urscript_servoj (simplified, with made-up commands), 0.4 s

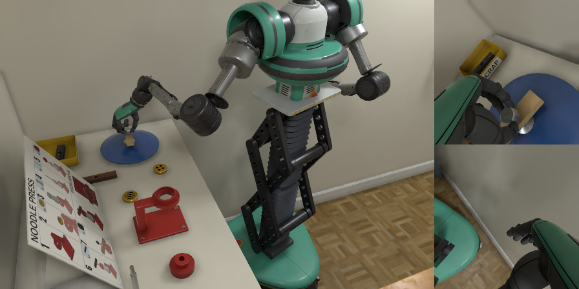R joints -49 2 -2 126 0 -65 0, 134 -198 820, -42 -1 -91, 91 3 -42, 96, tips 15 -12 123, 21 106 124, 4 106 125, -13 107 122, -28 104 102. L joints -33 52 20 113 22 -70 66, 341 517 965, -1 -1 -100, -61 -79 2, 19, tips 16 -31 123, 23 -66 125, 5 -65 124, -10 -40 62, -21 -40 56. Torso joints 432. Base. Camera -757 959 1711, 63 -51 -58, -62 -79 1
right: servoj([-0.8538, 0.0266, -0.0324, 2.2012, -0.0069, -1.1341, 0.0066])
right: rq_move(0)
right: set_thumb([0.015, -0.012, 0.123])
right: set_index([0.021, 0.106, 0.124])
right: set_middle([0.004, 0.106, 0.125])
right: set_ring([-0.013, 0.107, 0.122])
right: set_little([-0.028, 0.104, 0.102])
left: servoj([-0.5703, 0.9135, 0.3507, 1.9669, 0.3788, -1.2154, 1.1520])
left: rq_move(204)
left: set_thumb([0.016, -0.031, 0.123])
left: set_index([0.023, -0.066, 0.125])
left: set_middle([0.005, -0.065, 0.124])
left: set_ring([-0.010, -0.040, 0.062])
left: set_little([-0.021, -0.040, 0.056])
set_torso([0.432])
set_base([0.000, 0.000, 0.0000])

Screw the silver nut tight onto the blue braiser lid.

right: servoj([-0.8550, 0.0270, -0.0319, 2.2016, -0.0063, -1.1327, 0.0064])
left: servoj([-0.9546, 1.0840, 0.6154, 1.8314, 1.1373, -0.6393, 0.0930])
left: rq_move(243)
left: set_thumb([0.017, -0.053, 0.115])
left: set_index([0.021, -0.052, 0.121])
left: set_middle([0.005, -0.053, 0.120])
left: set_ring([-0.010, -0.040, 0.059])
left: set_little([-0.021, -0.040, 0.054])
set_base([0.000, 0.000, -0.0004])
